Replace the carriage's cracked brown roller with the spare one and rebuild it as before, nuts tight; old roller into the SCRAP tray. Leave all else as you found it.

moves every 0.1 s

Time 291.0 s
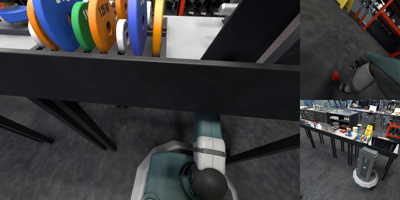C553 R572720409500600500517500599028t515517625i515576626m506543574e563594333 E511553

R493524497500499500500
R494520496500499500500
R495513496
R496506496
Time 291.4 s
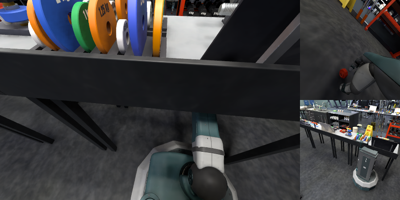C553 R570729407500600500515500599028t515517625i515576626m506543574e562600335 E511553

R496502494500499500500
R495500494
R495500494500499500500
R495500494
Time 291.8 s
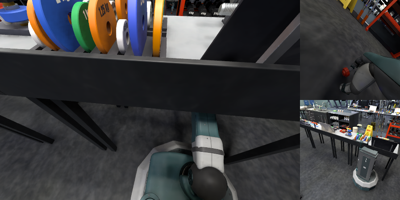C553 R568729405500600500514500599028t515517625i515576626m506543574e561599334 E511553

R495500494500499500500
R495500494
R495500494
R495498494500499500500
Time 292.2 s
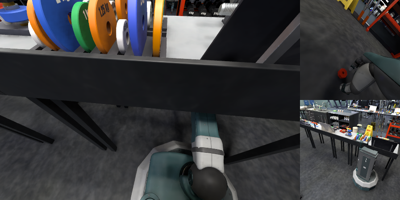C553 R566729402500600500513500599028t515517625i515576626m506543574e560598334 E511553

R496496495
R499492499
R504489504500501500500
R508489509
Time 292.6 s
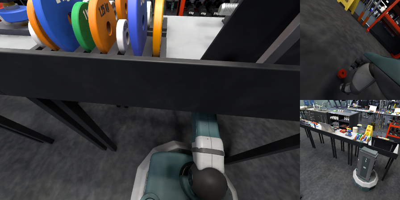C553 R565726402501600500513500599028t515517625i515576626m506543574e560595334 E511553

R510493511500502500500
R507497507
R503499502
hold
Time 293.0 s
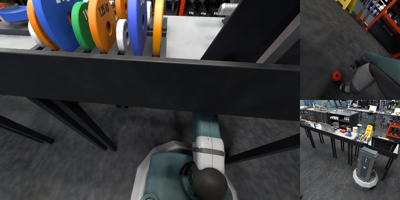C553 R568724405500600500515500599028t515517625i515576626m506543574e561595333 E511553

hold
R494504501500499500500
R488509501500498500500
R487515500
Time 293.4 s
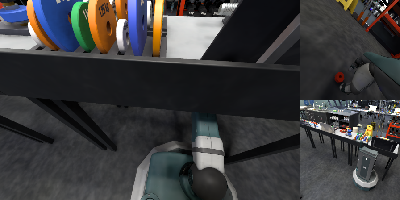C553 R565727405500600500513500599028t515517625i515576626m506543574e560596334 E511553

R490518500500499500500
R494517500
R498512501500500500500
R500506500
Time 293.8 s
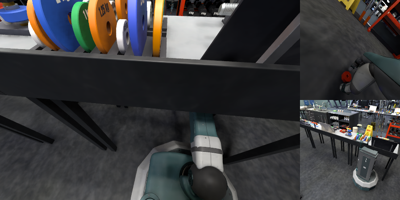C553 R563733405500600500512500599028t515517625i515576626m506543574e559602335 E511553

hold
hold
Rt500506500i500495500
hold
Rt500505500i500495500
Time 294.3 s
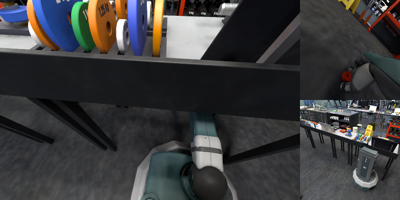C553 R563733405500600500512500599022t515521625i516573626m506543574e559602335 E511553

Rt500505500i500495500
Rt500505500i500495500
Rt500505500i500494500
Rt500503500i500494500
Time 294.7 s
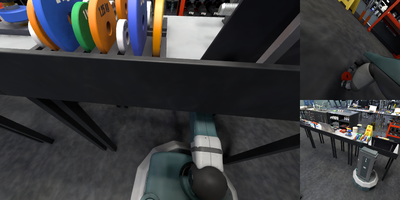C553 R563733405500600500512500599015t515526625i515568626m506543574e559602335 E511553

Rt500505499i500495499m500500499
Rt501510497i501491497m500500497
Rt501515496i502488496
Rt501514496m500500497
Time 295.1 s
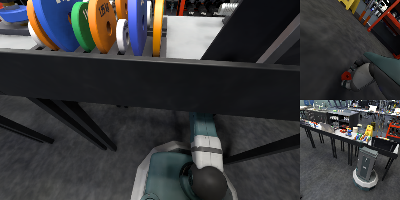C553 R563733405500600500512500599013t516527624i515567625m507544572e559602335 E511553

Ri502486496m500500497
Rm500500497
Rm500500497
hold
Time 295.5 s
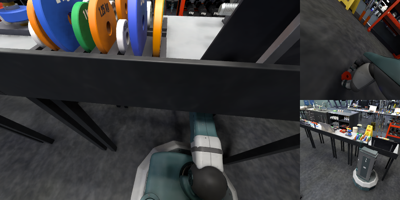C553 R563733405500600500512500599013t516528624i516566625m507544568e559602335 E511553

R500499500m500500497
R500496500
R500491500m500500497
R500485499
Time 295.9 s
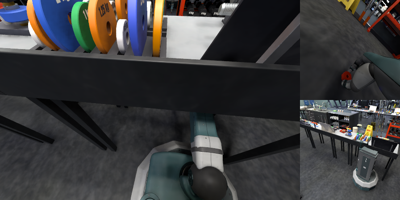C553 R563731405500600500512500599013t516528624i516566625m507544565e559601335 E511553

R500481496
R501482487m500501499
R503486478500501500500
R504491468500502500500
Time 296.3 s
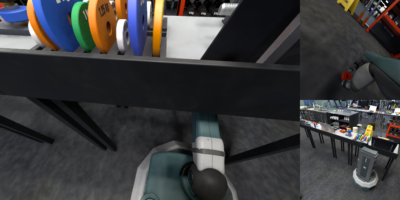C553 R564724398500600501513499599013t516528624i516566625m507545563e559592333 E511553

R504494462500502500500
R505496458499502500500
R505496458499502500500
R505496461500502500500
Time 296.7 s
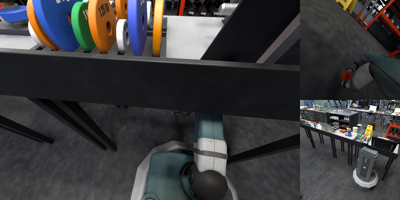C553 R566722380500600500516500599013t516528624i516566625m507545563e561585330 E511553

R505497466500502500500
R503498474499502500500
R502498482
R502499491
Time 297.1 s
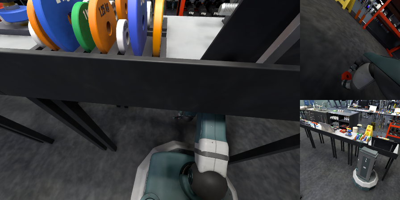C553 R567721370500600500518500598013t516528624i516566625m507545563e563581328 E511553

hold
hold
R500500500
hold
B494500500
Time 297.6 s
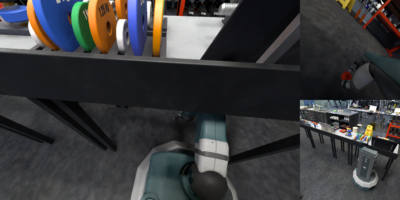C553 R567721370500600500518500598013t516528624i516566625m507545563e563581328 E511553

B482500500
B468500500
B457500500
B449500500
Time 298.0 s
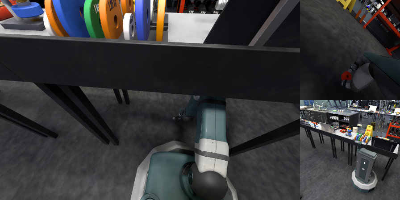C553 R567721370500600500518500598013t516528624i516566625m507545563e564581331 E511553

B441500500
Rt500513496 B437500500
B434500500
B435500500
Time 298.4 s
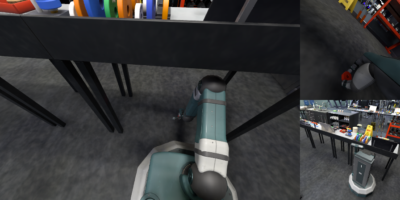C553 R567721370500600500518500598013t515528624i516566625m507545563e564581332 E511553

B439500501
B446500501
B455500500
B465500500
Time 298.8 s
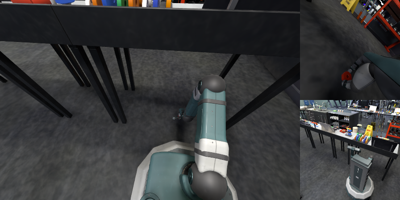C553 R567721370500600500518500598013t515528624i516566625m507545563e564581330 E511553

B477500500
hold
B498500503
B501500508
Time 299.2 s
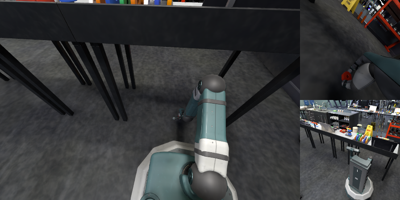C553 R567721370500600500518500598013t515528624i516566625m507545563e563581328 E511553

B500500516
B500500523
R499500500 B500500530
B500500536
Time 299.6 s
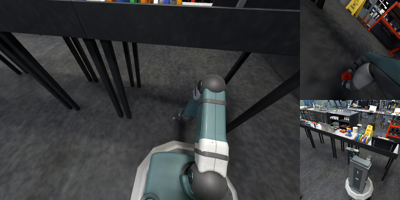C553 R567721370500600500518500598013t515528624i516566625m507545563e564581328 E511553

B500500542
B500500548
B500500553
B500500558
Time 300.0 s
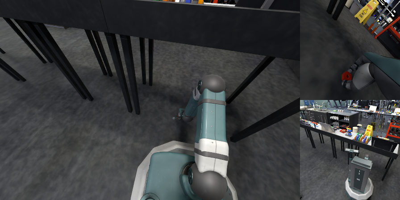C553 R567721370500600500518500598013t515528624i516566625m507545563e565581328 E511553

B500500563
R499500500 B500500569
B500500572
B500500576
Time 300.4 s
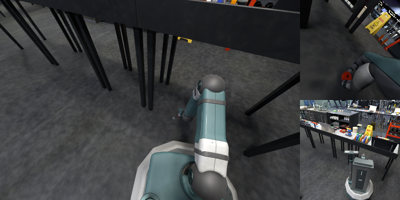C553 R567721370500600500518500598013t515528624i516566625m507545563e565581328 E511553

B500500579
B500500582
B500500583
B500500586
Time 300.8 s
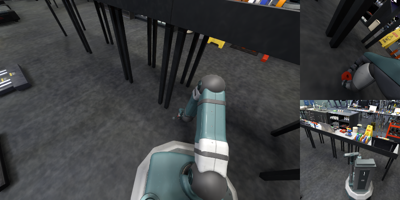C553 R567721370500600500518500598013t515528624i516566625m507545563e566581328 E511553

B500500587
B500500586
B500500586
B500500586
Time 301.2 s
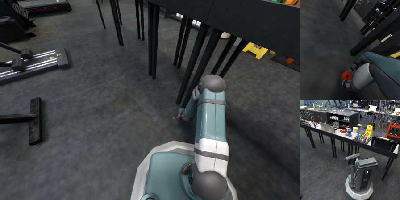C553 R567721370500600500518500598013t515528624i516566625m507545563e566581328 E511553

B500500585
B500500583
B500500581
B500500578
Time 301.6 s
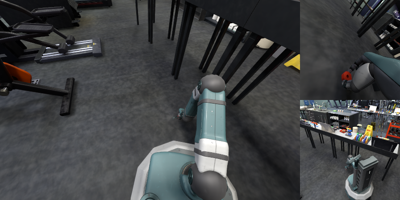C553 R567721370500600500518500598013t515528624i516566625m507545563e566581328 E511553

B500500574
B500500571
B500500566
B500500562
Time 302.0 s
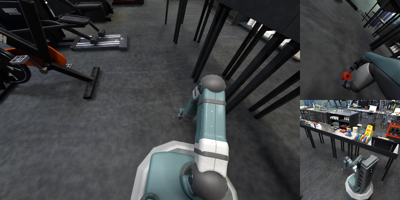C553 R567721370500600500518500598013t515528624i516566625m507545563e565581328 E511553

B500500556
B500500552
B500500546
B500500539
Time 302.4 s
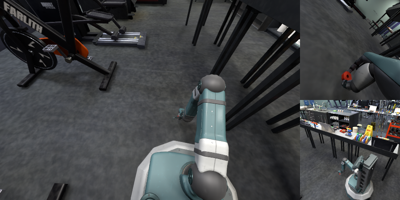C553 R567721370500600500518500598013t515528624i516566625m507545563e564581328 E511553

R500500500 B500500533
R501500500 B500500527
B500500520
B500500513
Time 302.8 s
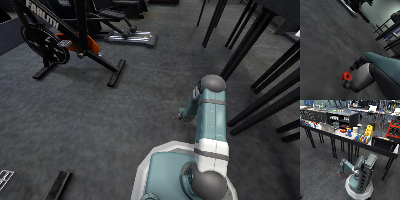C553 R567721370500600500518500598013t515528624i516566625m507545563e564581328 E511553

R500499500 B500500507
B502500502
R500500500 B508500499
B517500499
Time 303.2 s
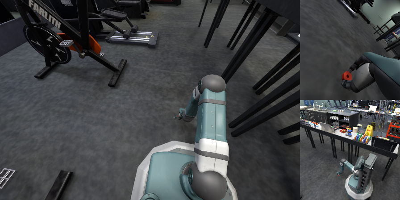C553 R567721370500600500518500598013t515528624i516566625m507545563e563581328 E511553

B525500500
B532500500
B539500500
B547500500
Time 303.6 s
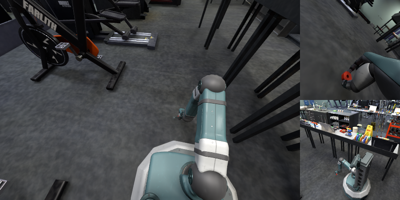C553 R567721370500600500518500598013t515528624i516566625m507545563e563581326 E511553

B553500500
B558500500
B561500500
B566500501
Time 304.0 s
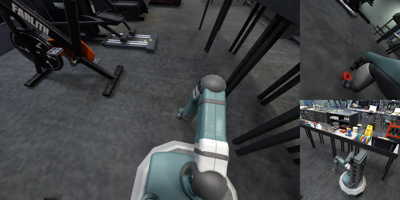C553 R567721370500600500518500598013t515528624i516566625m507545563e562581325 E511553

B569500501
B572500500
B573500500
B573500500
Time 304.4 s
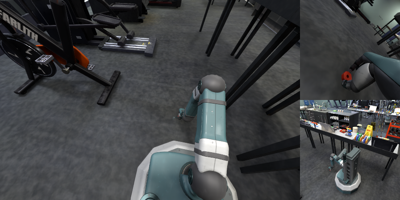C553 R567721370500600500518500598013t515528624i516566625m507545563e562581325 E511553

B572500501
B571500501
B569500501
B565500500
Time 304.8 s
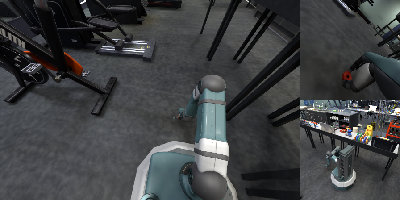C553 R567721370500600500518500598013t515528624i516566625m507545563e562581325 E511553

B561500500
B556500500
B551500500
B545500500
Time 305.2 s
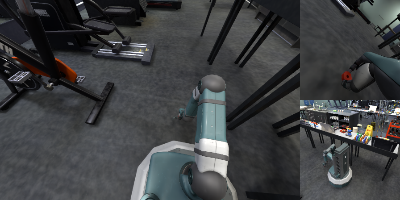C553 R567721370500600500518500598013t515528624i516566625m507545563e563581326 E511553

B538500500
B531500500
B524500500
B516500500
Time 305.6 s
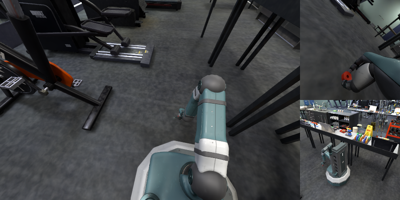C553 R567721370500600500518500598013t515528624i516566625m507545563e563581327 E511553

B507500500
B501500495
Rt501513498 B500500483
B500500466
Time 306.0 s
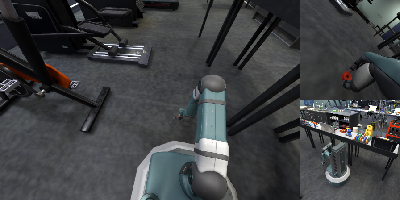C553 R567721370500600500518500598013t515527624i516566625m507545563e562581329 E511553

R501500500500501500500 B500500451
B500500439
R501500500 B500500432
B500500428
